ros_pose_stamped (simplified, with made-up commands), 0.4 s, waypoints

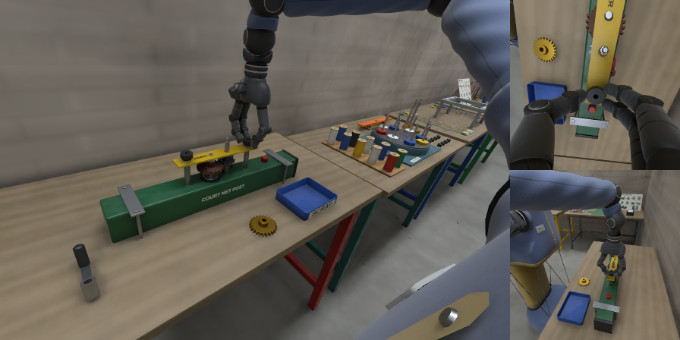R 679 -250 181, 0 0 -100, 99 11 0, 27, tips 0 -26 177, 15 24 178, -15 23 178. Camera 152 163 472, 65 -56 -51, -60 -79 11
pose: {position: {x: 0.6792, y: -0.2499, z: 0.1814}, orientation: {x: -0.668, y: -0.744, z: 0.001, w: 0.001}}
gripper: {position: 0.0270}
thumb: {thumb_x: 0.0000, thumb_y: -0.0260, thumb_z: 0.1768}
index: {index_x: 0.0152, index_y: 0.0241, index_z: 0.1784}
middle: {middle_x: -0.0152, middle_y: 0.0229, middle_z: 0.1783}

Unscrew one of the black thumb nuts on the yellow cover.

pose: {position: {x: 0.6788, y: -0.2494, z: 0.1812}, orientation: {x: -0.692, y: -0.722, z: 0.000, w: -0.001}}
gripper: {position: 0.0061}
thumb: {thumb_x: 0.0000, thumb_y: -0.0090, thumb_z: 0.1708}
index: {index_x: 0.0152, index_y: 0.0105, index_z: 0.1741}
middle: {middle_x: -0.0152, middle_y: 0.0099, middle_z: 0.1741}
